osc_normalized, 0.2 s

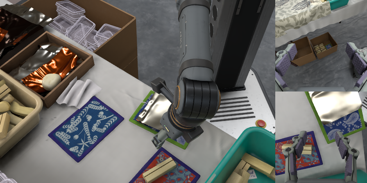R 446 -371 792, -25 -10 -96, -46 89 3, 66. L 479 321 909, 40 -80 -44, -91 -39 -12, 106. Camera 801 -469 1443, -61 4 -79, 10 99 -3

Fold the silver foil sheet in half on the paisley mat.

[-0.040, -0.003, 0.009, 0.051, -0.039, 0.211, -0.24, 0.000, 0.000, 0.000, 0.000, 0.000, 0.000, -1.00]
